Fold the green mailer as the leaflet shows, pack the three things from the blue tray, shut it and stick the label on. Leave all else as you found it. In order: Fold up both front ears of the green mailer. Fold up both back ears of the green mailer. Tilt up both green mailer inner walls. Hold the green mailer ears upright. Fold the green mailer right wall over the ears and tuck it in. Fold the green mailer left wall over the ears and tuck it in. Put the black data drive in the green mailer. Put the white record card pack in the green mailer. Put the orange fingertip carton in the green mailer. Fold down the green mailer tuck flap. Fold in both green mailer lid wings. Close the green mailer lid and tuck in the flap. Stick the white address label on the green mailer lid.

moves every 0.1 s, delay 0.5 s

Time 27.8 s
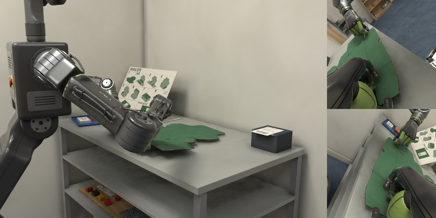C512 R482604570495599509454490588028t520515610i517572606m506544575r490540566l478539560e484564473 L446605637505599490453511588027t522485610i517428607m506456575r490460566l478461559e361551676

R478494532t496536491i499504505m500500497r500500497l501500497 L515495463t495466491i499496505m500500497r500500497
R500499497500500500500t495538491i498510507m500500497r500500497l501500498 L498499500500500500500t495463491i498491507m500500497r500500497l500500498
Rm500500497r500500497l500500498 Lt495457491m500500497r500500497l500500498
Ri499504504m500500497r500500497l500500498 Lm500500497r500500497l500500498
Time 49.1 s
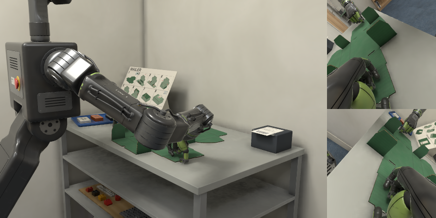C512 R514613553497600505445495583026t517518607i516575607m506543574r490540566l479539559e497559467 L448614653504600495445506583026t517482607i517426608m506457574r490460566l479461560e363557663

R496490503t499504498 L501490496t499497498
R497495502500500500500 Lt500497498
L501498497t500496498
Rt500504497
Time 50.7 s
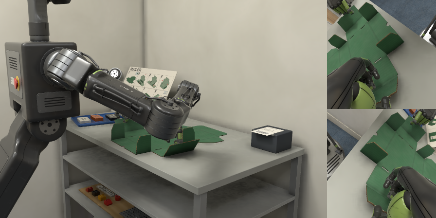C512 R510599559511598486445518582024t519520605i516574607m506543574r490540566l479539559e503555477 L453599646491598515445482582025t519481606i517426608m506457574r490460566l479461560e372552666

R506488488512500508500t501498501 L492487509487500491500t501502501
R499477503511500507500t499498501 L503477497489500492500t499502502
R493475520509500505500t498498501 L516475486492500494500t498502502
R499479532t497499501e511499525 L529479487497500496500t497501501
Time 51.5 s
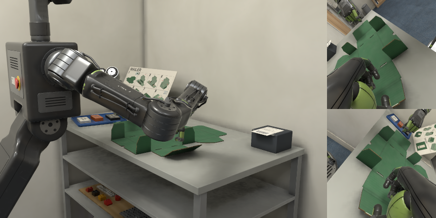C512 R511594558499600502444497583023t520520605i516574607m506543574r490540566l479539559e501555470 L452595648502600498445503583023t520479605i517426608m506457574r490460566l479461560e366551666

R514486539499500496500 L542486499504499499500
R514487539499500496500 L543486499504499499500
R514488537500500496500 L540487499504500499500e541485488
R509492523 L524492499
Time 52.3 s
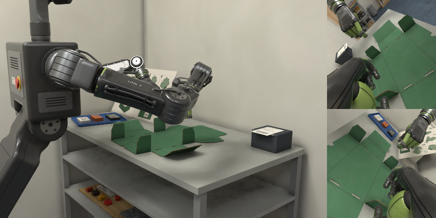C512 R521581592504600504444499583024t517519606i516574607m506543574r490540566l479539559e509551505 L487582644505600501445502583024t517480606i517426608m506457574r490460566l479461560e401549661

hold
Lt500502504i500497505m500500504
Lt501510513i501487514m499498521
Lt502520517i502476516m498477542
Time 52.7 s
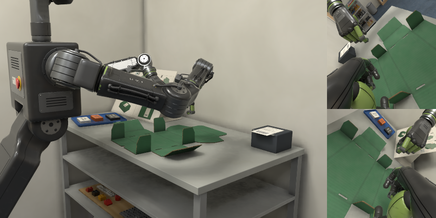C512 R524579598506600504444500583024t517519606i516574607m506543574r490540566l479539559e509549511 L494580644506600504445500583024t517480606i517426608m506457574r490460566l479461560e407546659

Lt498527512i504474509m500445544
Lt498522504i505487503m501447528
L499499499t498511500i505497501m502464509
Lt499504499i504498500m501482500
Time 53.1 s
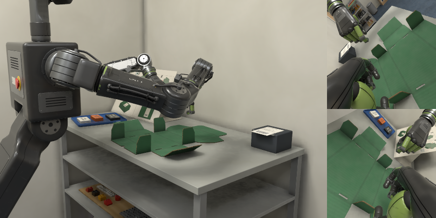C512 R524579598506600504444500583024t517519606i516574607m506543574r490540566l479539559e509549511 L494580644506600504445500583025t517481607i516425609m506457575r490460566l479461560e407546659

Lm500491499
hold
Rt500498504i500503506m499500504
Rt502491513i501513515m499502521
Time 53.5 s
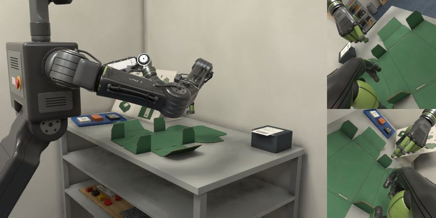C512 R524579598506600504444500583024t517519606i516574607m506543574r490540566l479539559e509549511 L494580644506600504445500583089t516508624i520396624m505411625r490460566l479461560e407546659

Rt501480517i504524517m498522542
Rt497473512i506525509m500555544
Rt500479504i505513502m501553528
Rt498488499i504505499m502536509
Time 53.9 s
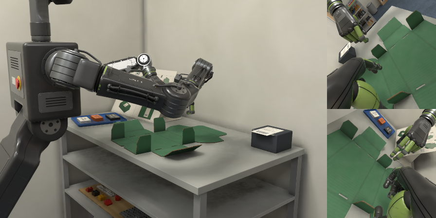C512 R524579598506600504444500583024t517519606i516574607m506543574r490540566l479539559e509549511 L494580644506600504445500583096t515512623i524394624m506394625r490460566l479461560e407546659

Ri502503500m501518500
hold
Rm500505499
hold
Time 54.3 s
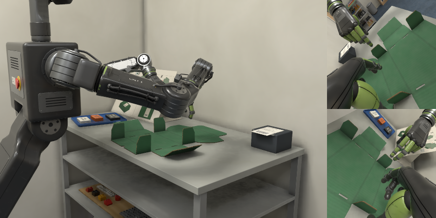C512 R524579598506600504444500583067t517500624i520599625m504565617r490540566l479539559e509549511 L494580644506600504445500583096t515512623i524394624m506394625r490460566l479461560e407546659

hold
hold
hold
hold
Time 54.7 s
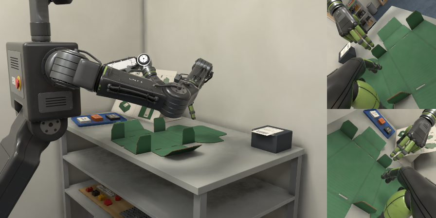C512 R524579598506600504444500583096t515488623i523606624m506605626r490540566l479539559e509549511 L494580644506600504445500583096t515512623i524394624m506394625r490460566l479461560e407546659

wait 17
R500510500t500510501i500491501m500491500 L500510500t500492501i500508501m500509500
R500520500t500515501i500485501m500488500 L500520500t500496502i500502501m500503501
R500525500t500515501i500486501m500488500 L501525500t500483504i499509503m500510501r500500498l500499498
R500524500t500513500i500488500m500488500 L501524501t500490500i500510500m500509500r499500500l500499500
R500524500t500513500i500488500m500488500 L500524501t500490499i500509499m500510499l500500501
R500522500t500514500i500489500m500488500 L500522500i500504498m500511499r500500501l500501501
R499513500t500506500i500490500m500488500 L500513500t499494499i500507499m500512500
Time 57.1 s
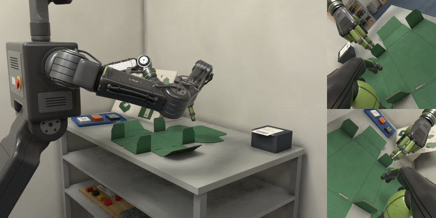C512 R524582598506600504444500583092t515493624i523600625m506601625r490540566l479539559e509549511 L494583644506600504445500583094t515508624i524399625m506398625r490460566l479461560e407547659

Rt500503500i500495500m500495500 Lt499488500i500512500m500512500
R499499499t500502500i500496500m500495500 Lt500488500i500512500m500511500
Rt500508500i500492500m500491500 Lt500489500i500512500m500509500
Rt500511500m500488500 Lt500491500i500512500m500512500
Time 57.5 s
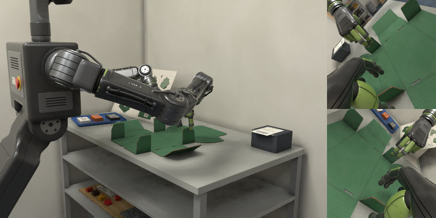C512 R524593598506600504444500583058t515511624i523583625m506586625r490540566l479539559e507554511 L494594645506600503445500583071t516495625i524409626m506408625r490460566l479461560e407552657

Rt500510500m500495500 Lt500491500i500512500m500507500
Rt500504500i500496500m500495500 L499499499t500492500i500505500m500505500
Rt500499500i500499500m500499500 Lt500497500i500504500m500503500
Rt500506498i500495499m500495499r500501499 Lm500501500
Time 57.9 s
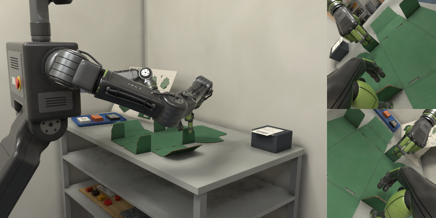C512 R524596598506600504444500583043t515517624i523575626m506577625r490540566l479539559e506556511 L494597645506600504445500583046t515484624i524421625m506423625r490460566l479461560e407553657

Rt500501500i500499500m500499500 Lt501492498i499506499m500505499r500500498l500499498
Rt500507499i500496499m500497499 Lt500499500i500501500m500501500r500499500l500499500
Rt500501501i500497500m500496500r500500501 Lt501493499i500503499m500503499r500500499l500500499
Rt500503500i500496500 Lt500499501i501503501m500504501r500500501l500500501
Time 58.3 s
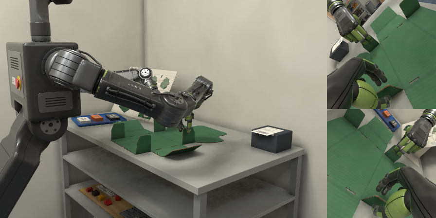C512 R524596598506600504444500583025t515527624i523567626m506567625r490540566l479539559e506556511 L494597645506600504445500583026t515474624i524433625m506432625r490460566l479461560e407553657

Rt500502501i500497501m500496501 Lt500497500i500504500m500504500
Rt500504500i500496500m500496500 Lt499498500i500504500m500504500
Rt500504500i500495500m500495500 Lt499496500i500506500m500505500
Rt500505500i500494500m500495500
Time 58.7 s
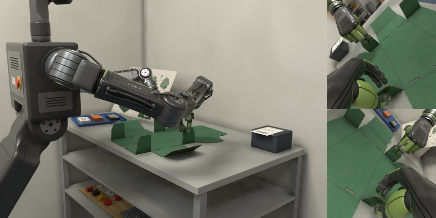C512 R524596598506600504444500583018t515531624i523564625m506564625r490541565l479539559e506556511 L494597645506600504445500583019t515470624i523436625m506436625r490460565l478461559e407553657

Rt500504500i500495500m500495500 Lt500497500i500505500m500505500
Rt500504500i500494500m500495500 Lt500496500i500506500m500505500
Rt500505500m500496500 Lm500505500
Rt500508497i499497498m500497498r500500499 Lt500496500m500504500
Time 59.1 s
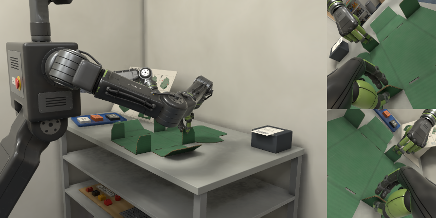C512 R524596598506600504444500583010t515534624i523559625m506558625r490540566l479539559e506556511 L494597645506600504445500583011t515467624i524441625m506440625r490460566l478461559e407553657

Rt502520492i498492496m499492495r500500497l500501498 Lt501489496i498507497m500505497r500500499l501500499
Rt504531484i497486493m499487491l501500497 Lt503476490i496512495m499509494r500500497l501500497
Rt504531484i496485493m499485491r500500497l501501497 Lt505467483i495516492m499514491
Rt504531484i495484492m499484491r499500497l501501498 Lt505469484r500500497
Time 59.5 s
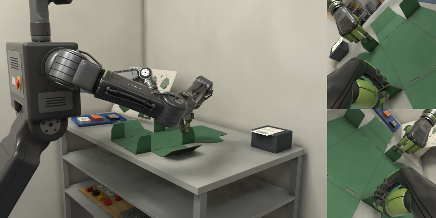C512 R524596598506600504444500583001t515537625i524553626m506553626r490540566l479539559e506556511 L494597645506600504445500583001t515463624i524447626m506446626r490460566l478461559e407553657

Rl500500498 Lt505469484i495518491m500515491r500500497l501500498
Rr500500497l500500498 Li494518492l501499498
Rl500500498 Lr500500497l500500498
R499499499501501499500m497485491r500501497l500501498 L499499499501501499500r500500497l500500498
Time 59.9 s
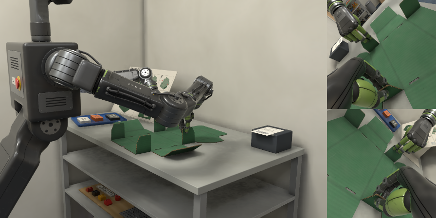C512 R524596598506600504444500583000t515540624i525552625m505553625r491540564l479539557e506556511 L494597645506600504445500583000t515461624i524449626m506448625r490460564l479461558e407553657

R496500497504501493500 L496501498505501493500
R493501494508500487500e500506474 L492502496509500488500r500499498l500499498
R491501493510500485500r500501498l500501498 L489503494510500485500
R491502493510500484500 L489504494511500485500e468508508
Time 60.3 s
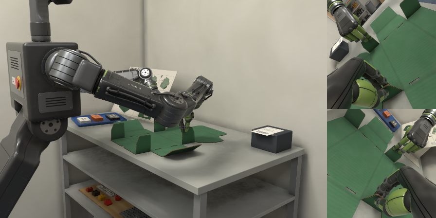C512 R524596598506600504444500583000t516540624i523552625m508552625r490540560l479540554e506556511 L494597645506600503445501583000t515461624i525449626m505448625r490460561l479460555e407553657

R491503493510500484500 L490505495511500485500r499499498l500499499
R491503493510500485500i497485493r500501499 L490506495510500485500
R490504493510500485500 L488507494510500485500
R488504492510500485500 L487508493510500486500m500514492r500498499
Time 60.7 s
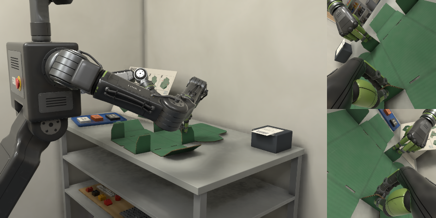C512 R523596597519597512445500583000t516540624i523552625m507552625r490541558l478541553e506557505 L493596644519597512445500584000t515461624i525449626m505449625r491460558l479460553e401555659

R487504491508500487500 L485509492509500488500
R486505490507500490500 L484510491508500490500
R487506491505500493500 L485511491506500494500
R487507491503500495500 L485513492503500497500
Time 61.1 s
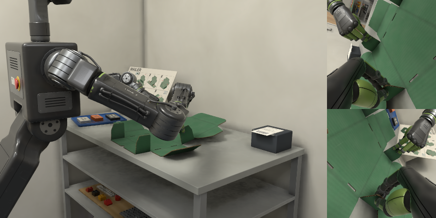C512 R520596595540587527445500583000t515541624i521552625m507552625r490542556l478542551e504561493 L491596642541587526445501584000t514461624i525449626m505449625r490459556l478459551e387558662

R488508492502501496500 L486515493502501498500
R489510492 L487516493502500499500
R491511493501500499500 L488518494501500500500i493518491m498513493l500500499
R493512495501500499500 L491518495
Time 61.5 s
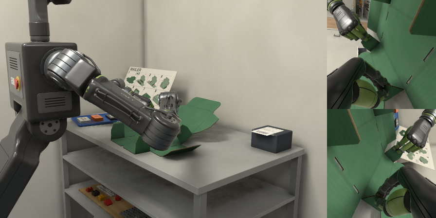C512 R515597592555575537444499583000t514540624i519552625m507552625r490543556l478542551e500565483 L486596639556574536445501584000t515461624i525449626m507449625r490457556l478458551e375561662

R494513496 L492519497500500502500
R495513497499501500500 L494519498t509468484
R497513497 L495518499500499501500
R498512497500500500500i500484493m498485492 L496517499
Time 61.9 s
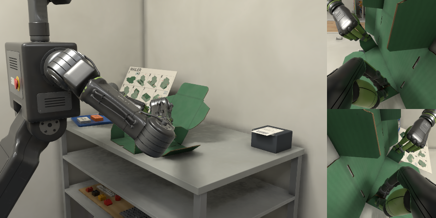C512 R510600589559571539445500583000t514540624i519552625m507552624r490543556l478542551e496568478 L481599636561570539445501584000t513461624i525449626m507449624r490457556l478458551e369564660

R500509498 L498513501500500502500
R501505499i498487494
Rt505533483i494494497m500488493 L500507502i493519490m501512494
hold
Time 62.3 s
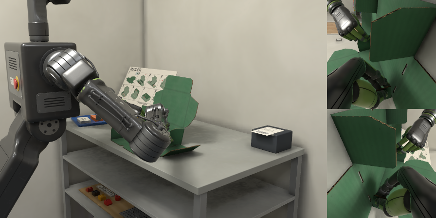C512 R508604588560569540445500583000t514540624i519552625m507552624r490543556l478542551e494571475 L478604634561569539446501584000t512461624i525450626m504449624r490457556l478458551e366565659

Rt507533483i497488495m501487494 L500500500500500500500
hold
Lt509467483
Rm504489494 L500501500
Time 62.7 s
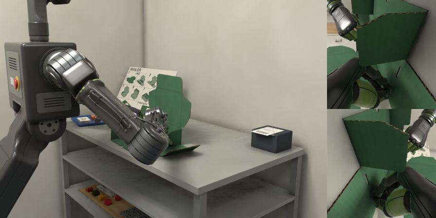C512 R507607587560569541444500583000t513539624i524551625m505551624r490543556l478542551e492572474 L477606633562568539446501584000t513461624i525450626m504449624r490457556l478458551e364567658

L500499499500500500500
Rm502487493
Ri496487494m498485492
hold
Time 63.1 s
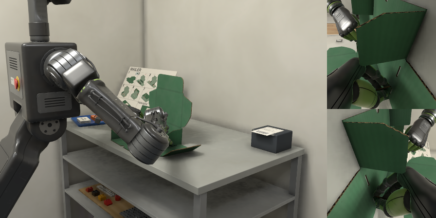C512 R507607587560569541444500583000t512540624i524551625m501552624r490543556l478542551e492572474 L477606633563567539446501584000t513461624i524450626m504449624r490457556l478458551e364567658

Rt508532483m499486492
Rt505519493i499492497m500492496 Lt505481493i496511495m501507497
Rt501502500i501499500m500499500 Lt500498500i500501500m500501500
Rt500498500i501502500m500502500 Lt500502500i500498500m499498500
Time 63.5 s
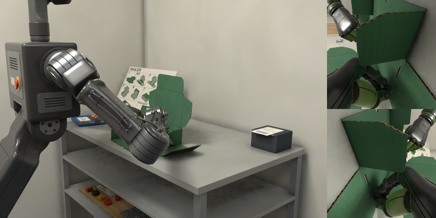C512 R507606587560569541445500583000t513540624i524552625m507552624r490543556l478542551e492572474 L477606633563567540446501584000t513461624i524449626m504449624r490457556l478458551e364567658

Rt500497500i501504500m500504500 Lt500503500i501496500m499496500
R500501500t501492500i501511501m500510500r500499502l500499501 Lt501508499i501489499m499490500r500501502l500501501
Rt502486499i501516500m500514500l500499504 Lt502513499i500480498m501486500r500502504l500501503
Rt502491500i501519500m501510501r500498506l500499503 Lt502509500i500485498m502489501r500503505l501502506
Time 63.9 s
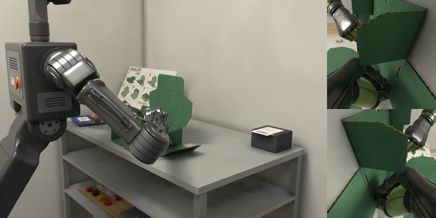C512 R507607587560569541444500583000t513539624i522552625m506552624r490543556l478542551e492572474 L477606633563567540446501584000t513462624i524449626m505449624r490457556l478458551e364567658

Ri501516499r500499504l501499505 Lt501504501i499492500r500501506
Rl500500503 L499499500i500500501l501500502
Rr500500502l500500503 Lt500499500m501499500r500499503l500500502
Ri500501500l500500502 Lt500499500i500501500r500500502l500501502
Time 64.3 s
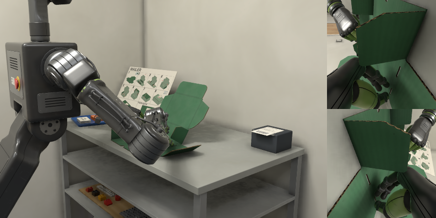C512 R508607587560569540445500583010t513533624i523556625m505559625r490542557l478541551e492572474 L478606633563567539446501584010t514468624i524444626m504442624r490458557l478459551e364567658

Ri500499501r500500502 Lr500500502l500501503
Ri500498501r500500502
Ri500497501r500500502l501500501 Lr500501501
Ri500496501r500500502
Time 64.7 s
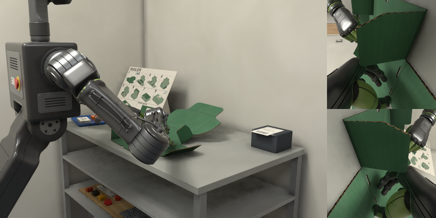C512 R507607587560569540445500583029t514526624i524574624m506567626r490541562l478540557e492572474 L477606633563567539446501584027t515475625i524432625m506433625r490459563l479460556e364567658

R501497500498500503500i500495501 L500498500498499504500
R501492500494500509500i500495500l500499501 L501497502493499512500
R501487500491500513500 L501494502490500516500
R500486500490500514500 L500489500490500515500
R495486497491500514500 L495486496491500513500
R489487493493500512500 L489487492492500512500
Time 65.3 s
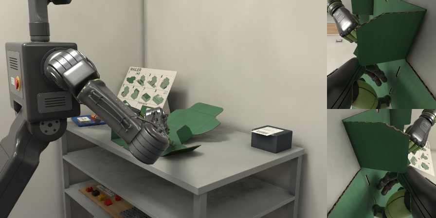C512 R507607587559570540445500583028t515526624i523571626m506567626r490541565l479540559e492572474 L477606633562568539446501584026t515474624i524433625m506433625r490460566l478461559e364567658

R482488488494500510500 L482488488494500510500
R475489483495500508500 L475490483495500508500
R469491479496500506500 L469491479496500506500
R464493476497500504500 L463493476497500504500
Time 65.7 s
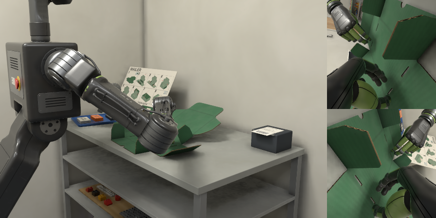C512 R507603587545584530445500583026t515526624i523567625m506567626r490541566l479539560e498566479 L477604634545584529445500584026t515474624i524433625m506433625r490460566l478461559e371562661

R464495476498500502500 L464495476498500503500
R469500480499500502500 L470501480
R480503487499500502500 L480504487499500501500
R491502494 L491502494
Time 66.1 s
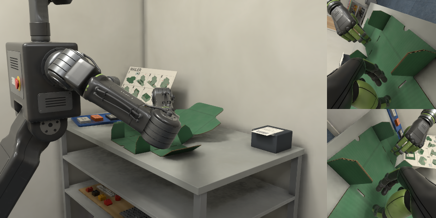C512 R498599581533592522445500583026t515526624i523567625m506567626r490541566l479539560e500563478 L468600627533592521445500584026t515474624i524433625m506433625r490460566l478461559e371558663

L498500498500500501500
hold
Rt500504500i500495500m500494500 Lt500495500i500505500m500505500
hold
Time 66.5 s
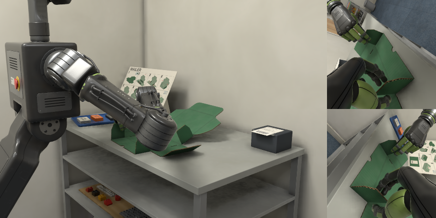C512 R484598571529594520445500583026t515526624i523567625m506567626r490541566l479539560e498562471 L454599618530594519445500584026t515474624i524433625m506433625r490460566l478461559e362556663

Rt500504500i500495500m500494500 Lt500495500i500506500m500505500
Rt500504500i500495500m500494500 Lt500495500i500506500m500505500
Rt500504500i500495500m500494500 Lt500495500i500506500m500505500
Rt500504500i500494500m500494500 Lt500495500i500506500m500505500
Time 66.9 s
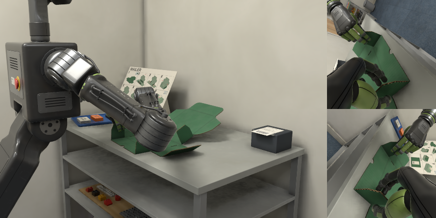C512 R483598571529594519445500584026t515526624i523567625m506567626r490541566l479539560e497562470 L453599617529594519445500584026t515474624i524433625m506433625r490460566l478461559e360556663

Rt500504500i500494500m500494500 Lt500495500i500506500m500505500
Rt500504500i500494500m500495500 Lt500495500i500506500m500505500
Rt500504500i500495499 Lt500495500m500505500
Rt500505500m500498499 Lt500495499i499504499m500502499
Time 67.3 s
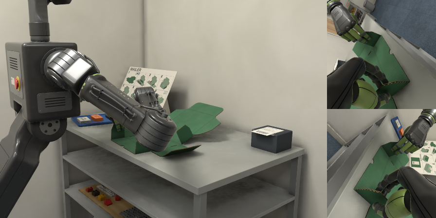C512 R483598571529594519445500584013t515531624i524560626m506558626r490541566l479539560e497562470 L452599617529594519445500584012t515467625i524441626m506440625r490460566l478461559e360556663

Rt501510497i499495498m499494497r500500499l500500499 Lt502483493i497509496m499507496r500499498l501499498
Rt503522490i497489495m499488493r500500497l501500497 Lt503471486i496514493m499512493r500500497
Rt504532483i496484492m498483489 Lt504468483i495517492m499514492r500500497l501499497
Rt504531484m497484490r500500497l501501497 Lt504468484i495518492m498515492r500500497
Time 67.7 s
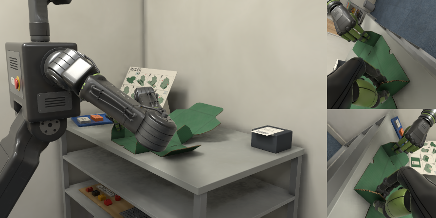C512 R483598571529594519445500584002t515536624i524553626m506552626r490541566l479539560e497562470 L452599617529594519445500584001t515462625i524447626m506446626r490460566l478461559e360556663

Ri498484493m496484491r500500497l501500497 Lm499515491r500500497l500500498
Rt505531484 Lt504468483r500500497l500500498
Ri501484493r499500497l500500498 Lm498514492r500500497l500500498
hold
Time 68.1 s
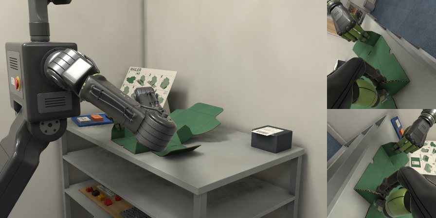C512 R483598571529594519445500584000t515538624i523551625m508550625r490540564l479539558e497562470 L453599617529594519445500584000t515460624i525448626m507447625r490460564l479460557e360556663

Rt503531485i498485493m498483490r500501497l500500498 Li495518491r500499497l500499498
R500500500499500502500 L500499501499500502500
R503500502495500508500m498484490r500501498l500501498 L503499503495500508500
R507499504491500513500 L507498504491500513500r499499499l500499498
